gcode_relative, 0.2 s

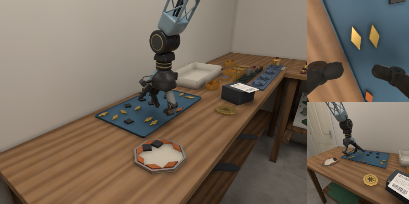R 723 -48 60, 6 -5 -100, 74 -67 8, 44, tips 0 -35 158, 30 125 157, 0 32 160, -30 122 159. Camera 515 715 445, 28 -87 -41, -96 -30 -2

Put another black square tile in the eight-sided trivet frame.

G91 G1 X8.5 Y-54.8 Z0.1 A-0.1 B0.1 C-7.4 S43.6
M100 (ring) 0.0 1.3 -1.1
